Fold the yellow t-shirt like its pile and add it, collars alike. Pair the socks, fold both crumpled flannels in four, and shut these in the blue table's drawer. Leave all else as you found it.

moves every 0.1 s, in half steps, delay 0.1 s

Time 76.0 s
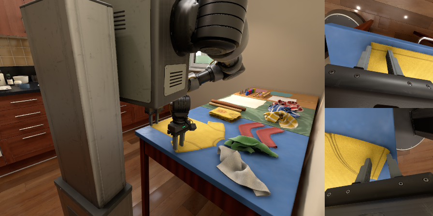C519 R521606407500600500429500430036e574513424 L488606469499600500572501570037e451502502

hold
R500500500
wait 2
R500502500 L500502500
R500504500 L500504500
R500506500 L500506500
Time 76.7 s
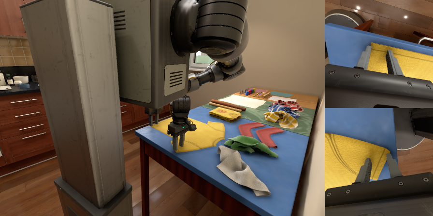C519 R521607407500600500429500430036e574513423 L488607469499600500572500570037e450502502

R500506500 L500506500
L500506500
R501504498 L500506500
R501504498 L501506498
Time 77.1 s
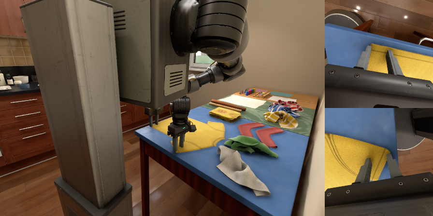C519 R521608407500600500429500430036e575514423 L488608469499600500572500570036e451503501

R500506500 L501506498
R500506500
hold
hold
hold
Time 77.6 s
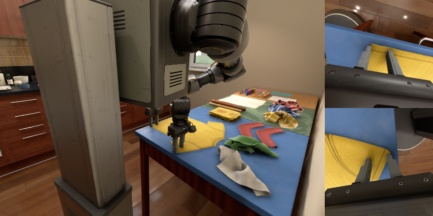C519 R521608407500600500429500430036e575514423 L488608469500600501572500570036e451503501

hold
R500504500500500500490 L500506500497500501490
R500504500500500500490 L500506500497500501490
R500504500500500500490 L500504500500500500490
R500504500500500500490
R500504500500500500490 L498504499499500502490
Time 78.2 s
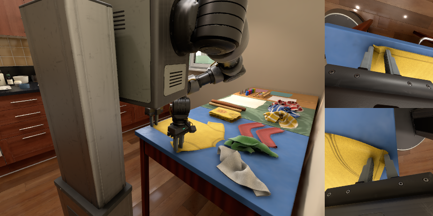C519 R521608407500600500429500430026e575514423 L489608469500600501572499570027e451503501

R500504500500500500490 L498506499499500502490
R500504500500500500492 L497506498499500502492
R502504501500500500492 L497504498499500502492
R502504501500500500492 L497506498497500501495
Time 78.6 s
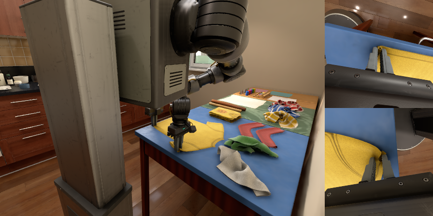C519 R521608407500600500429500430014e575514423 L489608469500600501572500570008e451503501

R500504500500500500493 L498506499
R500504500
hold
L498504499
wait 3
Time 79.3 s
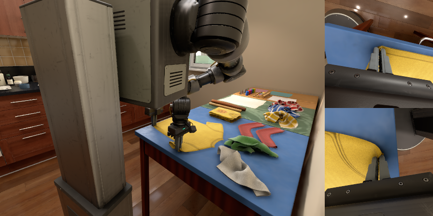C519 R521608407500600500429500430005e575514423 L489608469500600500572500570004e450503501

L498506499
hold
hold
hold
hold
hold
L498504499
hold
hold
L498506499
hold
hold
hold
hold
hold
L498504499
hold
hold
L498506499
hold
R500506500
hold
R500504500
hold
hold
hold
hold
L498504499
hold
L498506499
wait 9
L498504499
hold
L498506499
hold
hold
R502494501497500501500 L500502500499500502500
R502482501496500502500 L500500500497500505500
R504466505494500506500 L501494503493500508500
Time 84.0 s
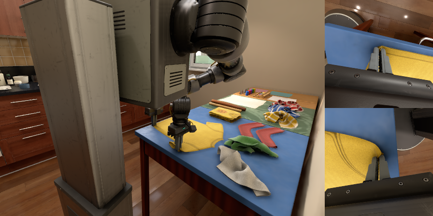C519 R521607407499600499429499430005e576513423 L489608469499600499572502570004e451503501

R508456507493500508495 L501488503492500509500
R515454514492500509500 L503486502490500508500
R517454518492500509500 L505486503491500506500
R521458520490500508500 L508486507493500508500
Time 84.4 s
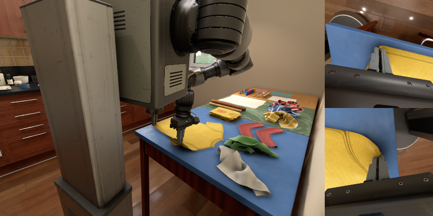C519 R523598409494600494429491430003e583505420 L489606470493600493571509569004e452501501

R522462522490500508500 L508486507493500508500
R527466525493500508500 L509490508492500509500
R527468528493500508500 L508490510492500509500
R531472530493500508500 L508490510493500508500
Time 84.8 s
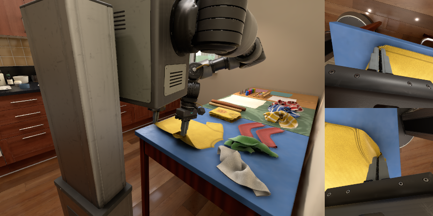C519 R528591414489599489430484431003e591497416 L491603472487599488571517569004e454499501

R531476530493500508500 L509490508493500508500
R532480531493500508500 L511492509493500508500
R534484532493500508500e524472480 L510494511493500508500
R535488535493500508500e518480485 L510496511493500508500
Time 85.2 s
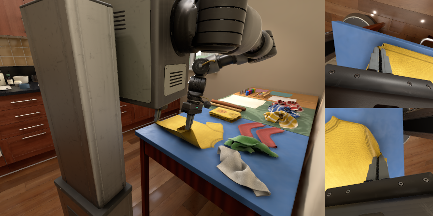C519 R535587420483597484431477432003e597492411 L493601473483597484570523568004e457498500

R535490535491500506500e514484485 L510496511493500508500
R535494535491500506500e510490487 L512496512493500508500
R537498536493500508500 L512498512493500508500
R536504533493500508500 L511502509493500508500
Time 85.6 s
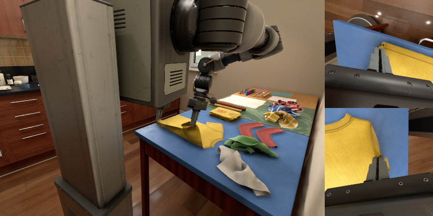C519 R542585427479595479432470433003e599489409 L495601476478595479568530566004e462498497

R536506533494500506500 L510502511494500506500
R536508533494500506500 L510500511494500506500
R535512535494500506500 L510502511493500508500
R531518533493500508500 L510502511493500508500
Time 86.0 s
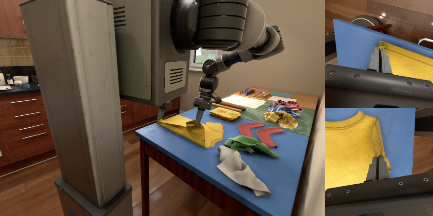C519 R549587434474593475434464434003e599490409 L497601478474593475567536565004e466499495

R531520530493500508500 L510504511493500508500
R531526530493500508500 L509506508493500508500
R529528529493500508500 L508508507492500509500
R527534525491500506500 L506510509492500509500
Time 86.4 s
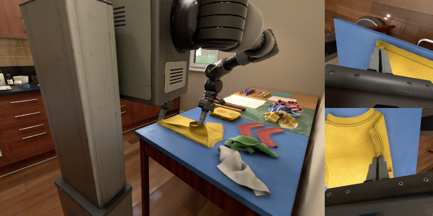C519 R555591440469590470436457436003e595493412 L499602479469590470565543563004e472501490

R523538523491500506500 L508510507490500508500
R519542519491500506500 L506510506492500509500
R517542515493502508500 L504512505493500508500e536524471
R510540511493500508500 L502512504493500508500
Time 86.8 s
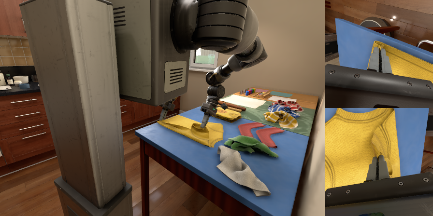C519 R559599444465587465438450439003e588500417 L500604481464586465562550560004e480505484

R508536507494500506500 L502510501494500506500
R502528504495500504500 L503506499495500504500
R502522501 L500506500496500502500
R500512500499500502500
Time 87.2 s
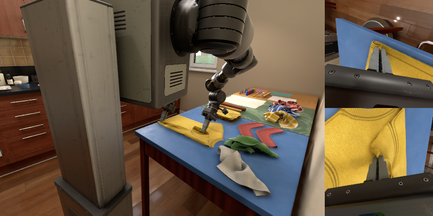C519 R560605445462584462440446441003e582506420 L500606481461584462560554558004e484509479

R500504500 L498502499499500502500
hold
hold
hold
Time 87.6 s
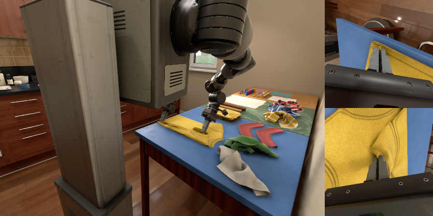C519 R560606445461584462440446441003e582507421 L500606481461584462560555558004e485510478

R500500500499500502519 L500500500500500500518
hold
hold
hold
hold
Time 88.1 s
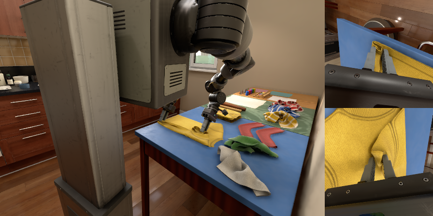C519 R560605445461584462440445441022e581507421 L500605481461584462560555558021e485509478

hold
hold
hold
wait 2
R505504503502500497500 L503508502502500497500
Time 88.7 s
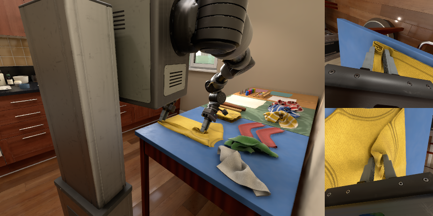C519 R560605445461584462440445441021e581507421 L500605481461584462560555558021e485509478

R509504508507500492500 L508506507506500494500
R517502515513500487500e524478491 L514504515512500488500
R525500524519500481500 L523504523519500481500
R529498529521500477500 L529500529523500477500
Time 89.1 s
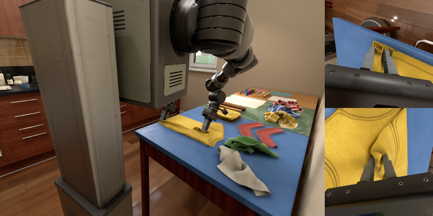C519 R563606447468589468436455438022e585504419 L503606483467589468563546562021e480506483

R528496531523500477500 L531498530524500475500
R526486527523500477500 L527486528524500475500
R525468524523500477500 L527468525524500475500
R525456524522500478500 L526456523522500476500
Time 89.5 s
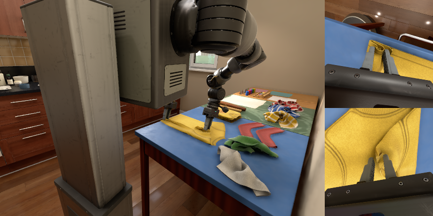C519 R568603453482597482431475432022e591498416 L508603489482597483569525568022e471500492

R525456524519500481500 L526454523520500479500
R525464524514500485500 L525462524514500485500
R528470527508500491500 L527470525508500491500
R532478529506500494500 L527480528506500494500
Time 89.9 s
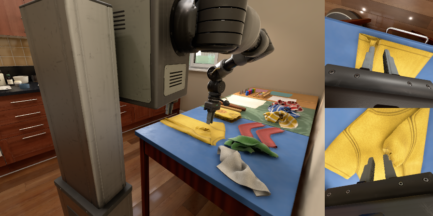C519 R573595457493599493429490430022e593491414 L513595494493600494571510569022e467493495

R535482535505500496500 L532482531505500496500
R537486536505500496500 L536484533505500496500
R542486539505500496500 L537484536503500495500
R544488543505500496500 L537486539503500495500
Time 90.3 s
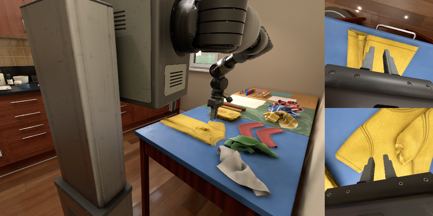C519 R580592465496600496429494430022e592489416 L520592500496600497572505570022e470492493

R546488547505500496500 L541488541505500496500
R545492549503500495500 L543492540505500496500
R546496544503500495500 L540496538505500496500
R537498536 L532498531
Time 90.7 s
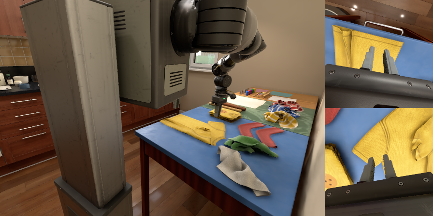C519 R589590474498600498429497430022e586491420 L528590508499600499572502570022e477493488

R530498528504500498500 L525500524504500498500
R516498519 L517500515
R509500508
L501498503
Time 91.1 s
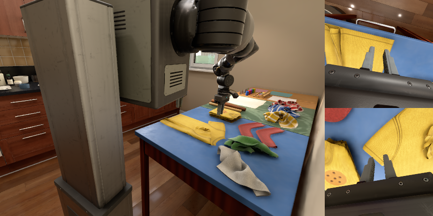C519 R594590478499600499429499430022e583493423 L532590511500600500572500570022e482495485

hold
hold
hold
R500498500
Re504504498 L500498500e498500503
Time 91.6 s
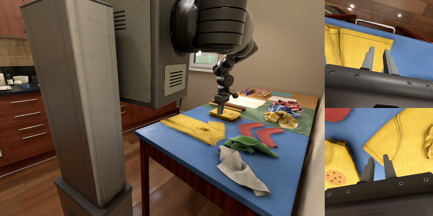C519 R594590478499600500429499430022e583493423 L532590512500600500572500570022e482495485

Re507506497 Le496502507
R500498500e509508496 L500498500e493504508
Re509508496 Le493506508
Re508510495 Le493510508
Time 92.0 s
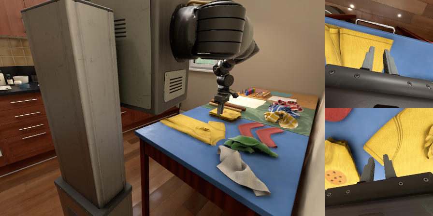C519 R593590478499600500429499430022e584494422 L532590512500600501572500570022e481495486

Re508510495 Le493512508
Re508512495 Le494512506
Re506512494 Le495512504
Re505512496 L500500500e495510504
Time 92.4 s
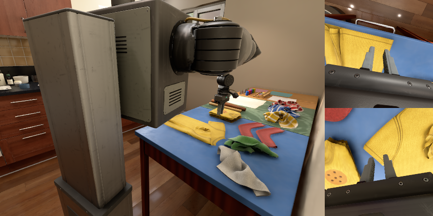C519 R594590478499600500429499430022e586496421 L532590512500600501572500570022e479498487

R500500500e502510497 Le496510502
Re501510498 Le496510502
hold
R500500500e501504498 Le500504500
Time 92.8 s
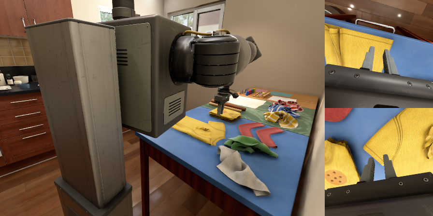C519 R594590478499600500429499430022e586498420 L532590512500600501572500570022e478499488

hold
hold
L500500500
hold
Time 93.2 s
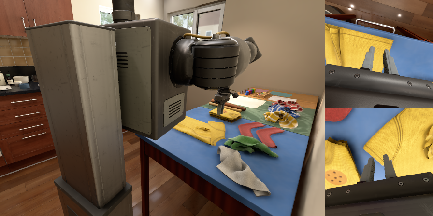C519 R594590478499600500429499430022e586498420 L532590512500600500572500570022e478500488

hold
R505508503500500500506 L506508506500500500506
R514518508 L512518512
R519532514 L519532519
R522540518 L522540522
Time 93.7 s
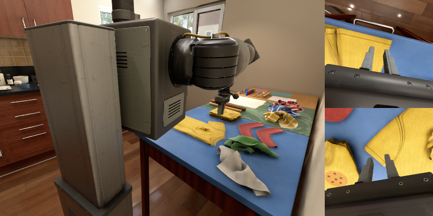C519 R596593479499600500429499430028e584502422 L534593514500600500572500570028e482503485

R521546515e465560523 L520546521
R516546512e464560520 L516546517
R509544505 L511542509
R505536503501502498500 L505536503
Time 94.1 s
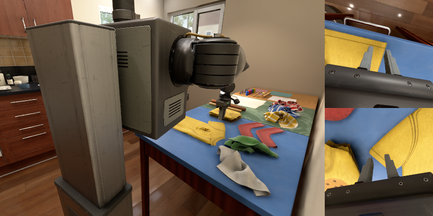C519 R599602482499600499429499430028e577513426 L537602517500600500572500570028e490515476

R502528501 L502528501
R502522501502502497500 L500522500498502499500
R500512500
R500504500 L500506500
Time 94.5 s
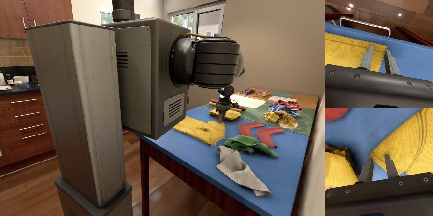C519 R599607482500600500428500431028e576516426 L537606517500600499572501569028e491519475

L500500500
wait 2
R500502500 L500502500
R500504500 L500504500
R500506500 L500506500
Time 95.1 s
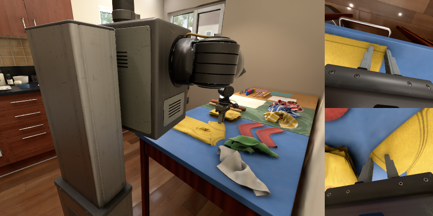C519 R599607482501600500428501431028e576516426 L537607517500600499572501569028e491520474

R500506500 L500506500
R500506500 L500508500
R500506500 L500508500
R500508500 L500508500
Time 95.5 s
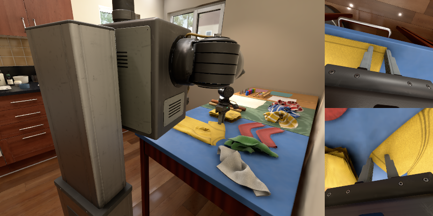C519 R599608482501600500428501431028e575518426 L537608517500600499572501569028e491521474

R500508500 L500508500
hold
hold
hold
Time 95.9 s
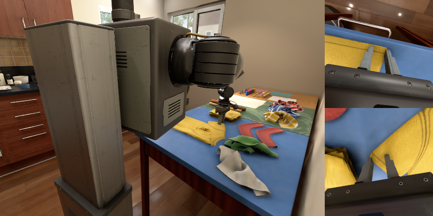C519 R599608482501600501428501431028e575518427 L537608517500600500572500569028e491521474

hold
R500508500498500499490 L500508500500498500490
R500506500498500499490 L500508500500498500490
R500506500500500500490 L500506500500500500490
R500508500499500502490 L502506501500500500491
R502508501499500502491 L501508503500500500492
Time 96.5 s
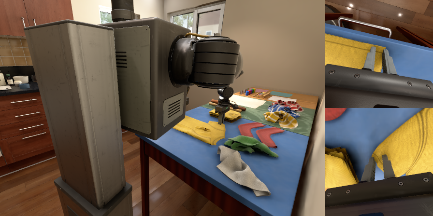C519 R599608482501600500428501431018e575518427 L537608517500600500572500569010e491521474

R500508500500500500491 L501508503500500500495
R500506500500500500495
hold
R502508501
